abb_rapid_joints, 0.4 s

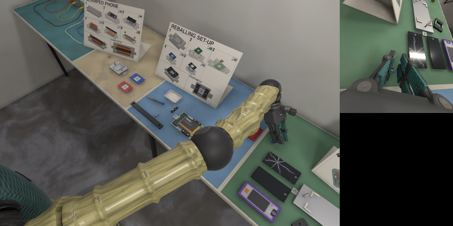R joints 105 40 31 42 99 90 112, 825 -792 49, -41 -54 -74, -86 50 11, 15. Torso joints 546. Base. Camera 218 -550 856, 52 26 -81, 44 -90 -1
MoveAbsJ [104.7,39.5,30.6,41.9,99.2,89.7,112.3], vmax, fine, tool0;
g_MoveTo 15.1;
Set_torso [546.1];
Set_base [0.0,0.0,0.0];

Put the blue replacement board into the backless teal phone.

MoveAbsJ [104.2,39.7,30.6,42.7,98.7,88.3,112.1], vmax, fine, tool0;
g_MoveTo 12.8;
